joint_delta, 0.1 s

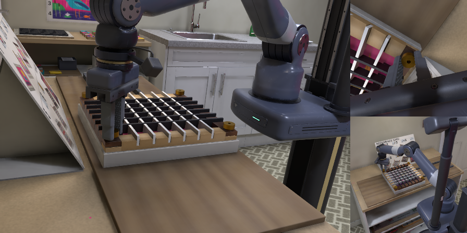R joints -26 63 41 0 76 -115, 628 276 82, 0 0 -100, 63 78 0, 23. Torso joints 534. Base. Camera 740 858 329, -35 -87 -34, -94 34 9

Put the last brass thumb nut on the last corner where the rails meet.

R501500502500500773477 B500500500
